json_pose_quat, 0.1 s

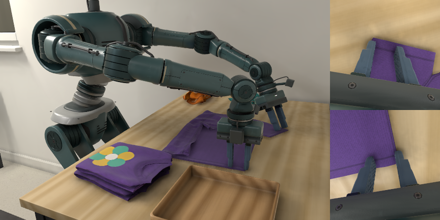R 614 -178 815, 0 0 -100, 100 1 0, 32. L 688 138 817, 42 -22 -88, -47 -88 -1, 31. Base. Camera 760 -880 1203, -44 84 -31, 89 45 -4
{"right": {"position": [0.614, -0.178, 0.815], "rotation": [0.000, -0.704, -0.710, -0.003], "gripper": 0.032}, "left": {"position": [0.688, 0.138, 0.817], "rotation": [0.057, 0.940, -0.238, 0.236], "gripper": 0.031}, "base": [0.000, 0.000, 0.000]}

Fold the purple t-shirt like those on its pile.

{"right": {"position": [0.613, -0.178, 0.813], "gripper": 0.025}, "left": {"position": [0.688, 0.138, 0.815], "rotation": [0.056, 0.941, -0.238, 0.235], "gripper": 0.025}}
